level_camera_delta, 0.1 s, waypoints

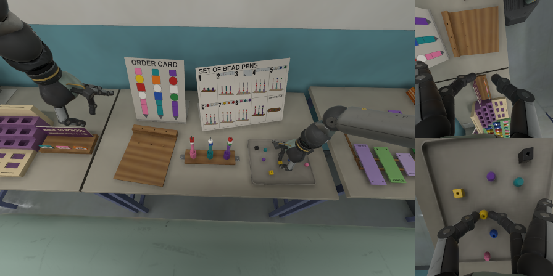R 324 733 321, -17 98 -1, 4 1 100, 14, tips 0 -17 145, 23 97 134, 0 15 147, -23 96 135. L -362 430 336, 1 100 0, -33 0 -94, 27, tips 0 23 144, 23 -100 131, 0 -22 146, -23 -102 129. Base. Head 2 59. Camera 763, 0 86 52, 100 0 0

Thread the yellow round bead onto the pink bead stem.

R473445502500500500486t500504499i500500500m500494498r500499501 L500500500500500499501t500500500i500498499r500500500 B500500500 E497499
